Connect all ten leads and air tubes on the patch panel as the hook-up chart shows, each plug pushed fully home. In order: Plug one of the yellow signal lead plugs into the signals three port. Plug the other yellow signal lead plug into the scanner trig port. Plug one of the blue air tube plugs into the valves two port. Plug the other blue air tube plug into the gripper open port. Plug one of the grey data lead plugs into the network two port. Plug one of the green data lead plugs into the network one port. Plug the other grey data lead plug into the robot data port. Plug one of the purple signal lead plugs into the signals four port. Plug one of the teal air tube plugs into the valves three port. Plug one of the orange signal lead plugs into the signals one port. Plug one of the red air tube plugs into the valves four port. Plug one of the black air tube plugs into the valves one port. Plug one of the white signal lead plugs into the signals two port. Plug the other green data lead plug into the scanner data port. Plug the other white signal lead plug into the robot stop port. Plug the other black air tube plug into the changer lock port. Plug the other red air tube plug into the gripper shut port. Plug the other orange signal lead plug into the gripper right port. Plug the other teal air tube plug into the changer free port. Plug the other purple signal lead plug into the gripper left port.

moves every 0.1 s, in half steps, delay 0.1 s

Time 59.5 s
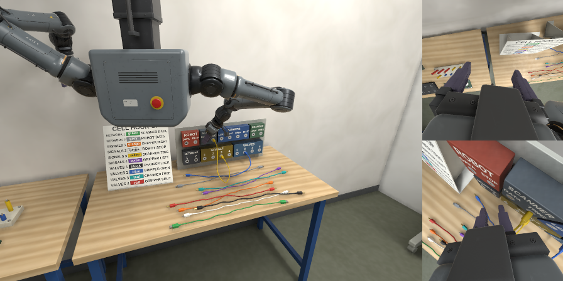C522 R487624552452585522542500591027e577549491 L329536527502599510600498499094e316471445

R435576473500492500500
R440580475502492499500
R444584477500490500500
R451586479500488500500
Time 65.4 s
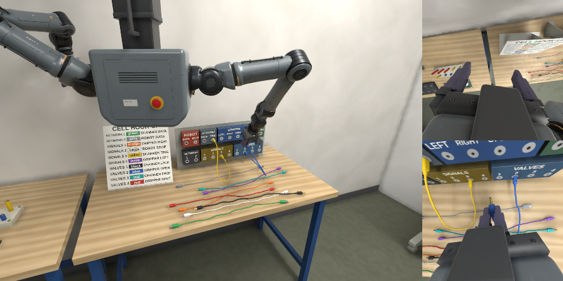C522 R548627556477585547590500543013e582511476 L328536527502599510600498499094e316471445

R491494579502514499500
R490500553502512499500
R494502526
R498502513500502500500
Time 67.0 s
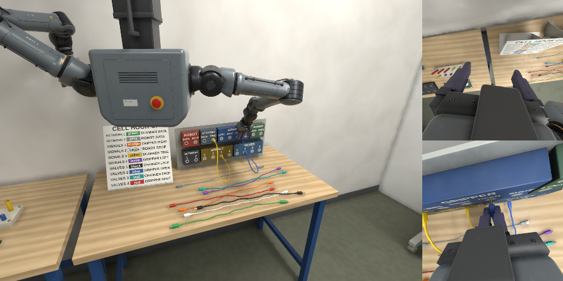C522 R545625578483586549595500532013e582537480 L329536527502599510600498499094e316471445

hold
R493500514
R491500523
R489500528
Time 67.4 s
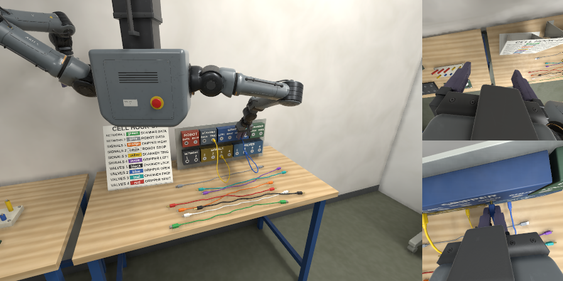C522 R545625579484586549595500532013e582538480 L329536527502599510600498499094e316471445

R489500528
R491500526500500500500
R493498519496500498500
hold
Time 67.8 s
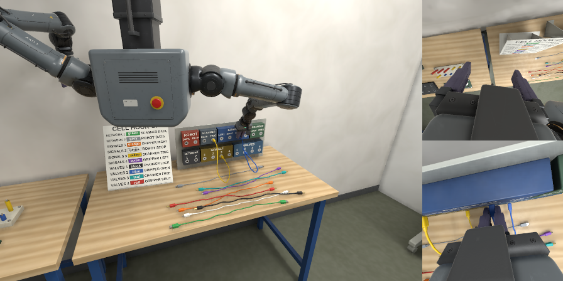C522 R544625581484587547595500532013e581542482 L329536527502599510600498499094e316471445

R494498518
R498500507505500503500
R500502497508500504500 L498498504
R500500494507500502500
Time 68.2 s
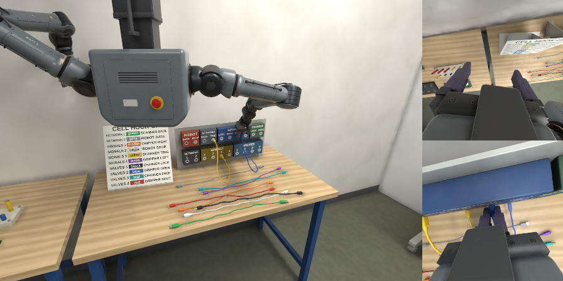C522 R544625581484587547595500532013e581542482 L328536527502599510600498500094e316471445

hold
hold
hold
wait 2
R496500508
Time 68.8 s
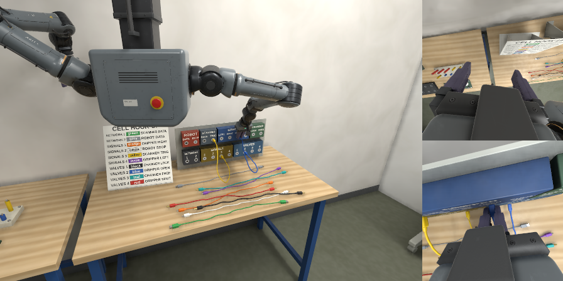C522 R544625581484585549595500532013e581539481 L328536527502599510600498500094e316471445

R491500518
R493500519497500500500
R493498516496500498500
R496500508500500500500
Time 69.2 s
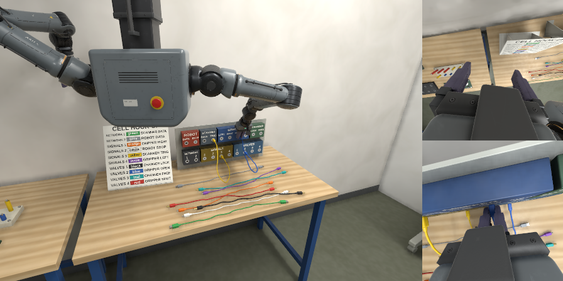C522 R544625581484586547595500532013e581542482 L329536527502599510600498499094e316471445

R500502500507500502511
R500502500
R498500501501500502500
R498500501
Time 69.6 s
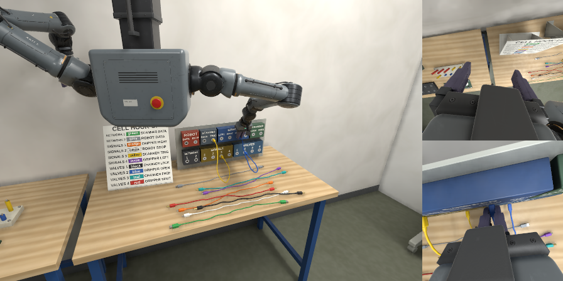C522 R544625581484586549595500532013e581540481 L329536527502599510600498500094e316471445

R500498497
R505482488
R505466478500496500500
R486458468500484500500
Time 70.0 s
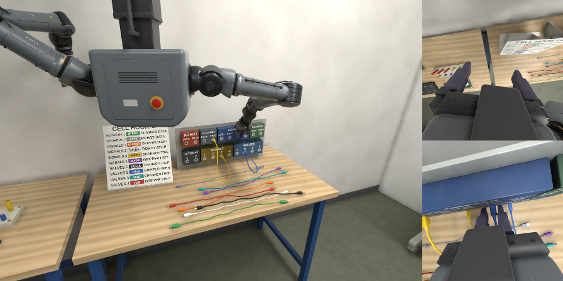C522 R544624580483586549595500532024e582538481 L328536527502599510600498500094e316471445

R462460461500472500500
R442470463500466500500
R431482465500464500500
R423486468501464502500
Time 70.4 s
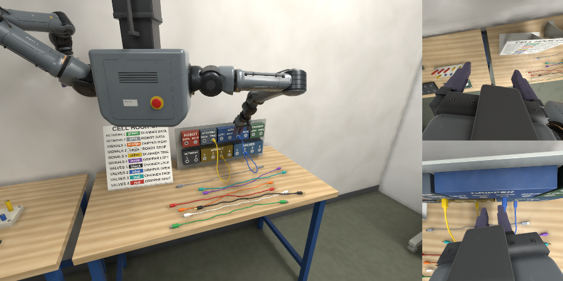C522 R537616572475586545587500549024e583526478 L329536527502599510600498499094e316471445

R422488469501464502500
R419492469498464501500
R419494469498464501500
R420500468500462500500
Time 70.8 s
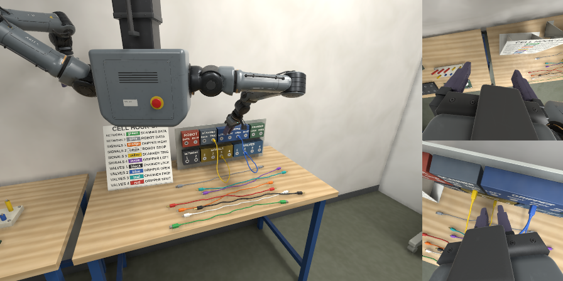C522 R520613564463585537570500571024e583530479 L329536527502599510600498499094e316471445

R423506465500462500500
R424516463498464501500
R424526460500464500500
R424536457500464500500
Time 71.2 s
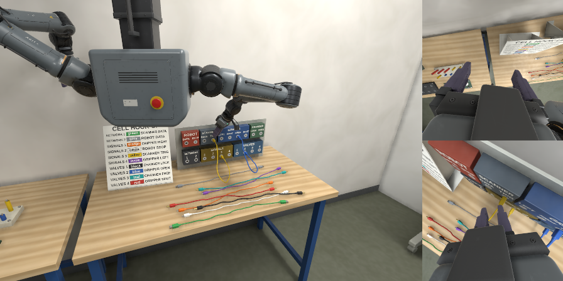C522 R502614557454585525547500588024e580543483 L328536527502599510600498499094e316471445

R427544452500464500500
R429550447500464500500
R431554443498466501500
R434558441498468501500
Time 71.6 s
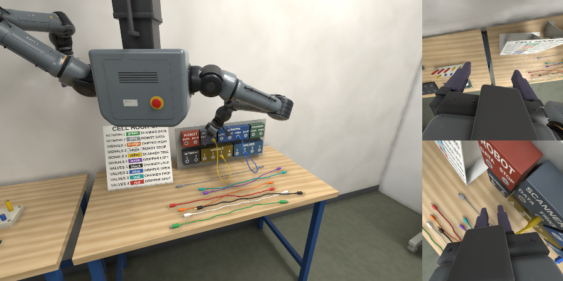C522 R486624546449585511521500598024e575557488 L328536527502599510600498499094e316471445

R438560437500468500500
R440562436500470500500
R440562436500470500500
R441562437500470500500
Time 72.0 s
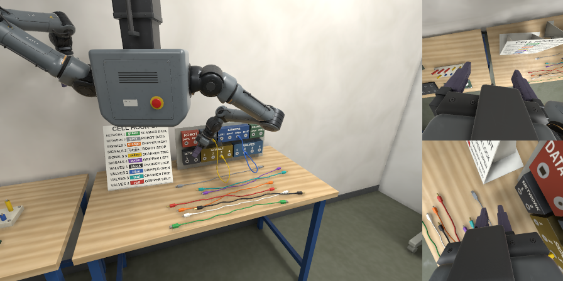C522 R472637532447585498496500600024e567570490 L328536527502599510600498499094e316471445

R444564440500470500500
R448568442500470500500
R454568449500470500500
R469556466500478500500
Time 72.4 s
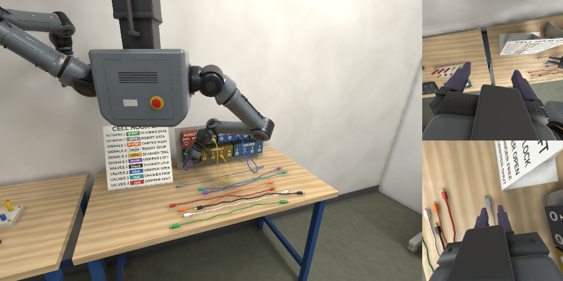C522 R459652518449585485473500596024e557582491 L328536527502599510600498499094e316471445

R484542485500486500500
R495526494500492500500
R496510498
hold
